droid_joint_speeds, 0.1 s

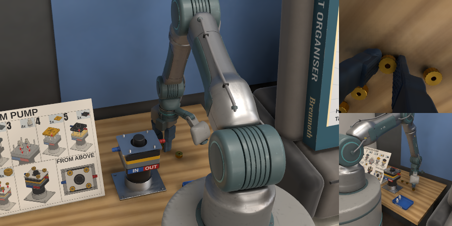R joints 1 64 92 0 23 -125, 601 -5 14, 0 0 -100, -83 -56 0, 22. Torso joints 378. Base. Camera -619 366 1086, 77 -24 -59, -26 -96 5

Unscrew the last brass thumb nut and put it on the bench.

[0.00, 0.00, -0.01, 0.00, 0.01, 0.00, 0.58, 0.000, 0.000, 0.000, 0.00]
